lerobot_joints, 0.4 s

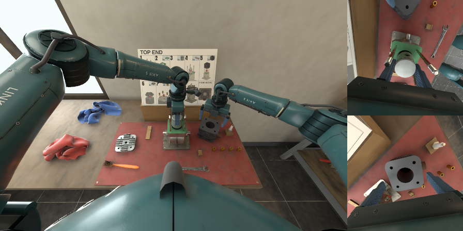R joints 70 37 -79 82 -106 86 -109, 525 -206 122, 1 0 -100, -45 -89 0, 110. L joints 104 2 -120 74 -65 68 -28, 488 -17 182, -4 0 -100, -100 1 4, 50. Torso joints 449. Base. Head 0 46. Camera 110 0 592, 70 0 -72, 0 -100 0
{"right_j1.pos": 70.3, "right_j2.pos": 37.1, "right_j3.pos": -79.3, "right_j4.pos": 82.2, "right_j5.pos": -105.6, "right_j6.pos": 86.1, "right_j7.pos": -109.0, "right_grip.pos": 100, "left_j1.pos": 103.7, "left_j2.pos": 2.1, "left_j3.pos": -120.1, "left_j4.pos": 73.9, "left_j5.pos": -64.9, "left_j6.pos": 67.8, "left_j7.pos": -28.0, "left_grip.pos": 45, "t1.pos": 448.7, "forward.pos": 0.0, "left.pos": 0.0, "turn_left.pos": 0.0, "pan.pos": -0.1, "tilt.pos": 45.9}

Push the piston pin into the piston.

{"right_j1.pos": 70.3, "right_j2.pos": 37.1, "right_j3.pos": -79.3, "right_j4.pos": 82.2, "right_j5.pos": -105.6, "right_j6.pos": 86.1, "right_j7.pos": -108.8, "right_grip.pos": 100, "left_j1.pos": 103.7, "left_j2.pos": 2.2, "left_j3.pos": -120.2, "left_j4.pos": 74.0, "left_j5.pos": -64.9, "left_j6.pos": 67.8, "left_j7.pos": -28.0, "left_grip.pos": 36, "t1.pos": 448.7, "forward.pos": 0.0, "left.pos": 0.1, "turn_left.pos": 0.0, "pan.pos": -0.1, "tilt.pos": 45.9}
